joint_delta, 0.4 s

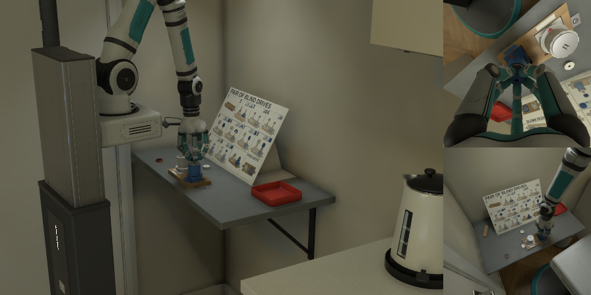R joints -12 25 142 -13 14 31, 371 55 103, 1 -5 -100, 99 -11 1, 21, tips 0 -19 147, 17 -6 146, 11 14 146, -11 15 147, -19 -6 147. Torso joints 787. Base. Camera -678 -1673 792, 53 79 -31, 83 -56 -1

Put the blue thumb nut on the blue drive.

R500517496489488512485t500510495i492503496m491489492r508488492l514503493 B500500500
